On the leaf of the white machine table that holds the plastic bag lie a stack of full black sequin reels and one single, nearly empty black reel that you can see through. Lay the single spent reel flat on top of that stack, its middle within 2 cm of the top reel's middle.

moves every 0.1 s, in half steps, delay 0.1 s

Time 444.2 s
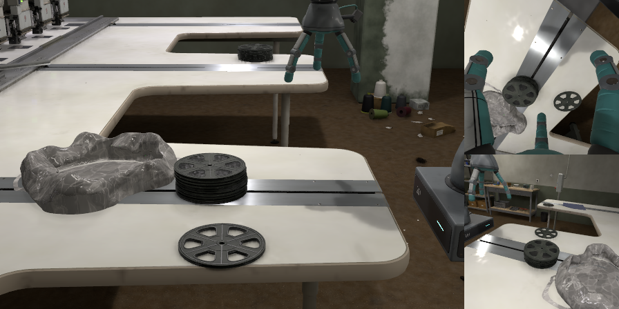C520 R549570575500600500496500400142t500418647i571541647m429541647e621485552

hold
Rt500498499i502501499m498501499
Rt500490495i509505495m491505495
Rt500481488i518510489m482510489
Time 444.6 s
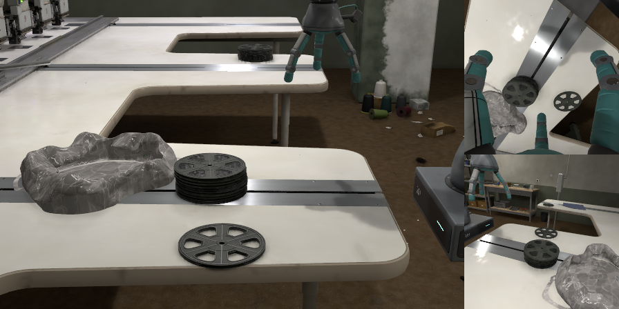C520 R549570575500600500496500400142t500418647i571541647m429541647e621485552

Rt500476483i521512484m479512484
Rt500481485i517510486m483510486
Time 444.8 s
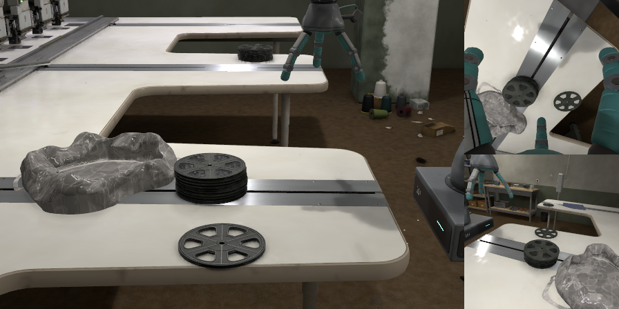C520 R549570575500600500496500400142t500405639i582547640m418547640e621485552

hold
Rt500497496
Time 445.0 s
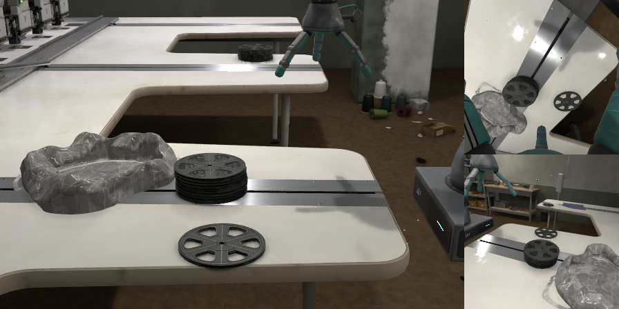C520 R549570575500600500496500400142t500392629i593553632m407553632e621485552

Rt500500499
Rt500502501i499500500m501500500
R491502488t500507506i493496505m507496505
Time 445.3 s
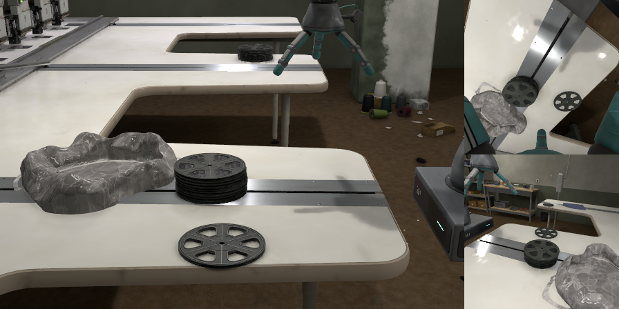C520 R549570575500600500496500400142t500391627i595555629m405555629e621485552

R477506469t500505504
R456512442500498500500t500505503i495497503m505497503
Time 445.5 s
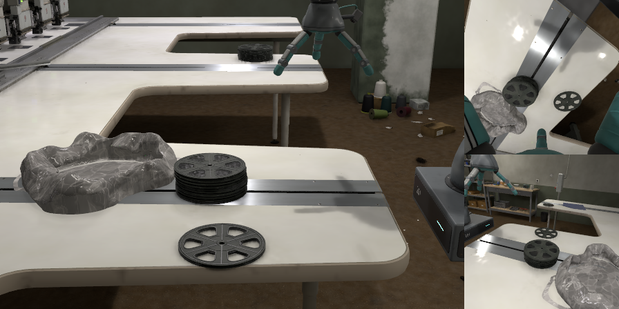C520 R549570575500600500496500400142t500393629i593554630m407554630e621485552

R439520420t500505505i496497503m504497503
R427526405500496500500t500507505i492495506m508495506
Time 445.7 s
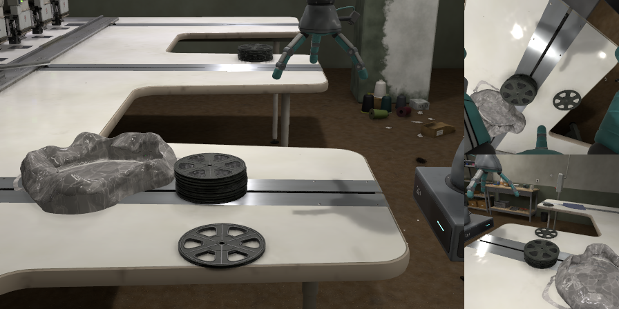C520 R546571571500600500496500400142t500397631i589551634m411551634e619485552

R422530398t500515508i481489511m519489511
R421532397499496502500t500505503i495497503m505497503
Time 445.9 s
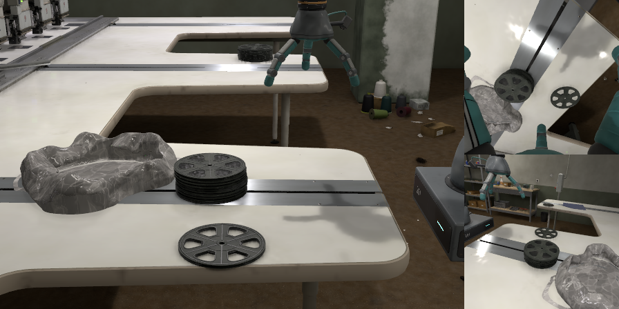C520 R542572566500600500497500400142t500399634i587550634m413550634e614486551

R422534395t500497499i504503497m496503497
R423538396497496501500i510506494m490506494
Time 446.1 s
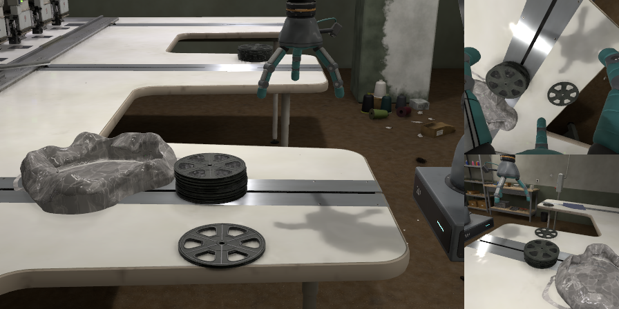C520 R534575555500600501498501400142t500408639i576544642m424544642e608488549

R423542396
R424548399499496502500
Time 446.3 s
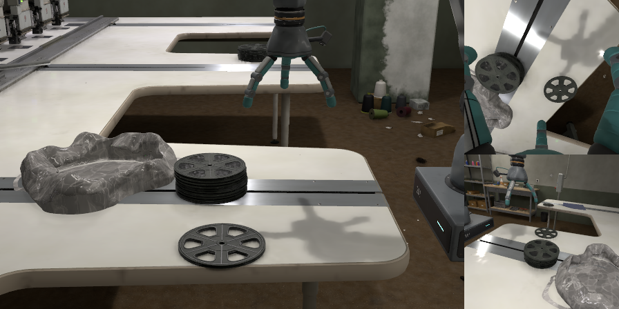C520 R527578546500600501499501400142t500403637i583548638m417548638e601490547

R425552401499496502500
R428558403
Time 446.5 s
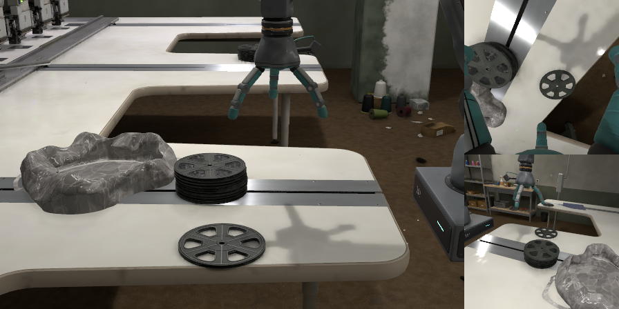C520 R521582538501600500500500400142t500401636i585549636m415549636e594493544

R430564407499496502500
R433572411
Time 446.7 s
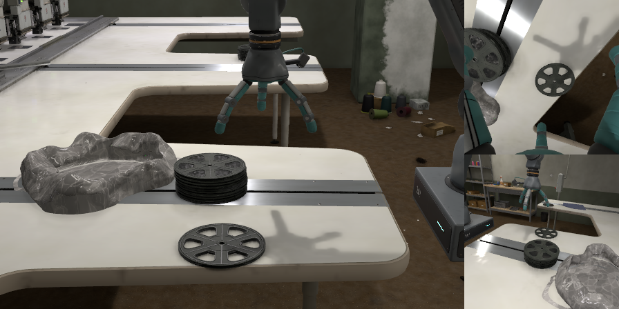C520 R515587529501600501501501400142t500401636i585549636m415549636e587497540

R437580416499496502500
R441588421
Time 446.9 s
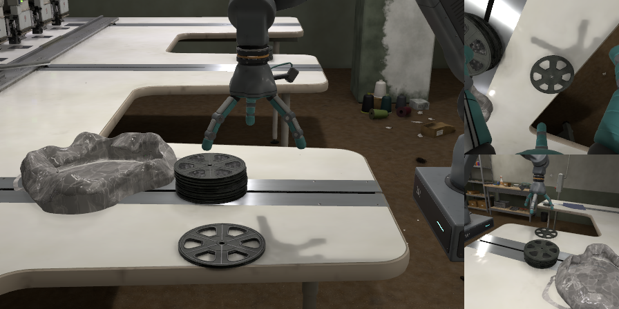C520 R509593522500600501502501400142t500401636i585549636m414549636e581501536

R446598428499496502500
R454606438
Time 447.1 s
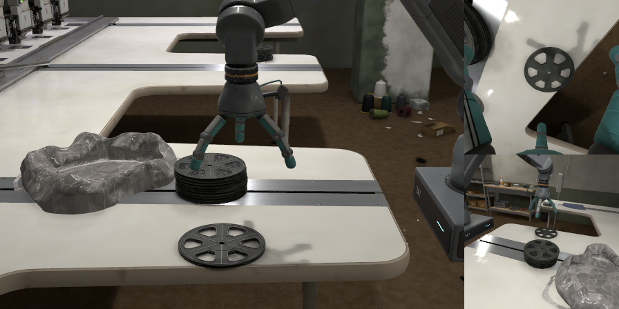C520 R504600515500600501503501400142t500401636i585549636m414549636e574507532

R462614451499496502500
R474612463
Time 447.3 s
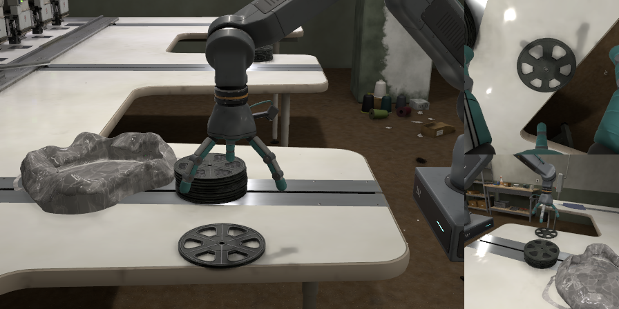C520 R499608509500600501504501400142t500401636i585549636m414549636e568513528

R482602477
R490582486497498501500
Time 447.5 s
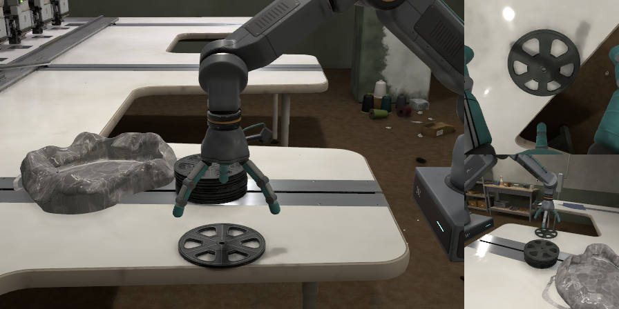C520 R497618505500600501505501400142t500401636i586549636m414549636e563519525

R496562495
R501538498
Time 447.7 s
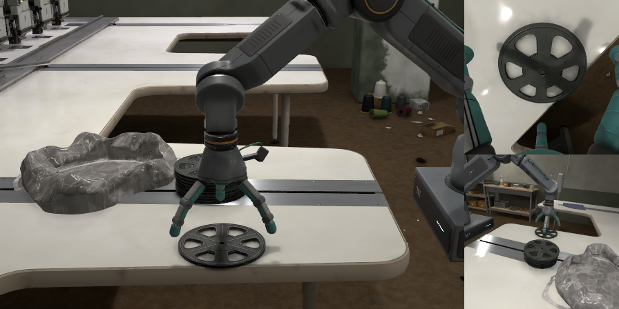C520 R495626504500600500505500400142t500401636i586549636m414549636e560523524

R502520501
R502506501
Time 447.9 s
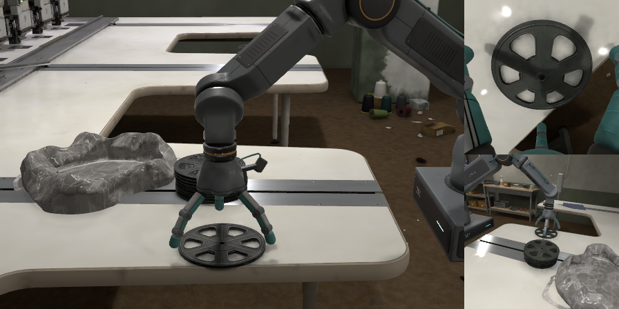C520 R495630503501600500506500400142t500401636i586549636m414549636e559525523

hold
hold
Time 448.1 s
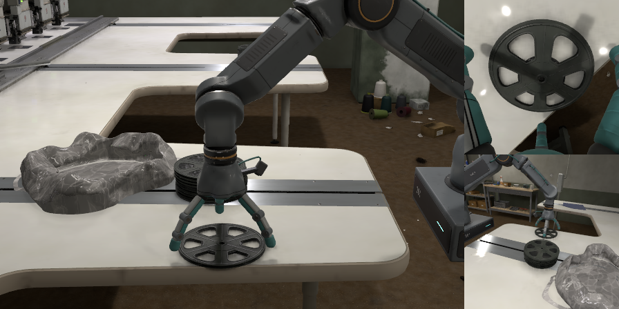C520 R495631503500600500506500400142t500401636i586549636m414549636e558526523

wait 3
R502494504
hold
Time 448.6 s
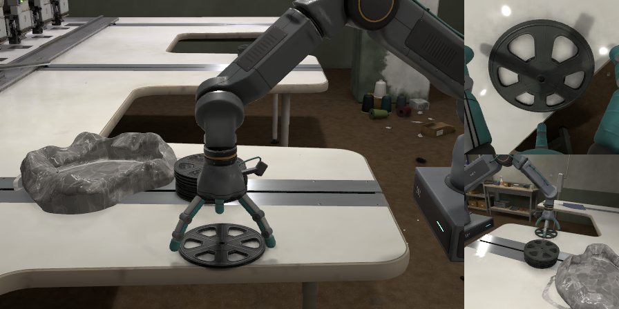C520 R495631503500600500506500400142t500401636i586549636m414549636e558526523

hold
hold
